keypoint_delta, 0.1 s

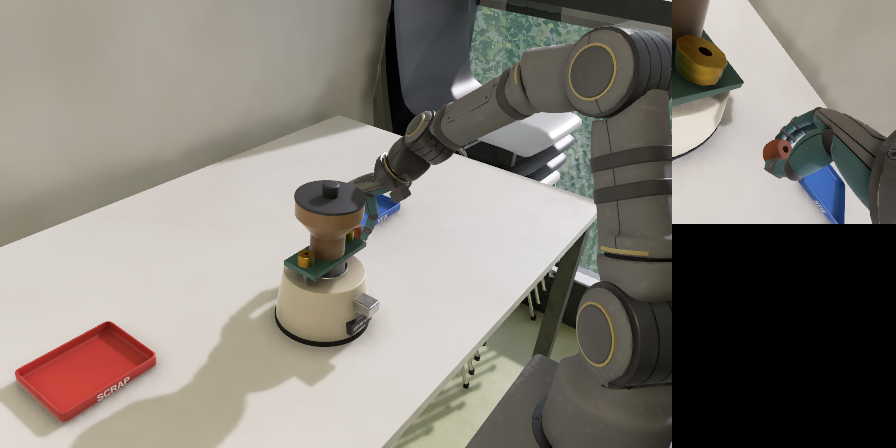R 61 524 887, -1 100 0, -88 0 48, 26, tips 13 20 104, 19 58 105, 5 59 105. Base. Camera 1334, 3 50 87, 100 -6 0

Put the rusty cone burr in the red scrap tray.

R495433496487500507512500492t501519495i500492498m500491497 B500500500
